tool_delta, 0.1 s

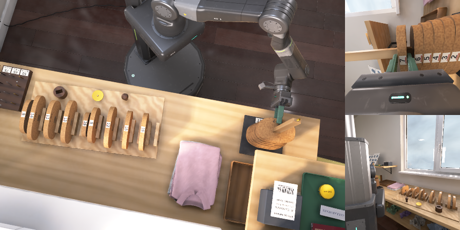R 449 1274 252, -20 0 -98, 0 100 0, 26. Base. Camera 1478, 1 98 21, 100 -1 0

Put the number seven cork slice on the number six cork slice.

R500501497500500500509 B500500500
